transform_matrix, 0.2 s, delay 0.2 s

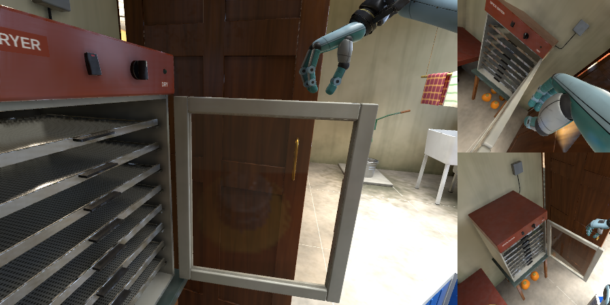R 251 -497 1331, 6 -4 -100, 80 -60 7, 22, tips 18 36 148, 25 76 150, 5 75 149, -15 76 144, -33 78 130. Camera 782 -77 1323, -50 -82 -27, -86 51 3
matrix: 0.602 0.796 0.063 0.251 0.799 -0.601 -0.037 -0.497 0.009 0.073 -0.997 1.331; gripper: 0.022; thumb: 0.018 0.036 0.148; index: 0.025 0.076 0.150; middle: 0.005 0.075 0.149; ring: -0.015 0.076 0.144; little: -0.033 0.078 0.130

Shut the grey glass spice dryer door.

matrix: 0.600 0.800 0.002 0.252 0.800 -0.600 0.000 -0.497 0.002 0.001 -1.000 1.269
